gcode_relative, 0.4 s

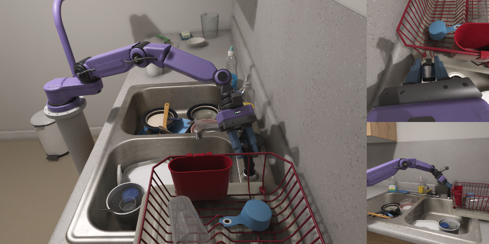R 677 -372 253, 24 -70 -67, -94 -33 1, 33. Camera 572 -930 756, -8 81 -57, 100 4 -9

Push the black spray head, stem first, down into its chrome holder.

G91 G1 X4.8 Y0.5 Z-0.6 A-1.1 B2.3 C4.4 S0.0
